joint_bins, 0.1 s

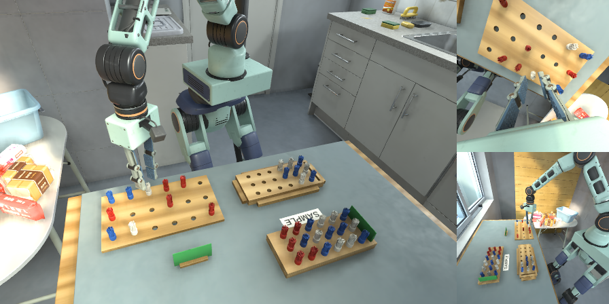R joints 68 36 16 98 -12 48 -77, 319 -427 85, 0 0 -100, 50 -87 0, 30. Torso joints 349. Base. Camera 828 -549 563, -63 46 -63, 56 83 4

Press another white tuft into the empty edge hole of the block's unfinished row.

128 128 128 128 128 128 128 56 128 128 128 128
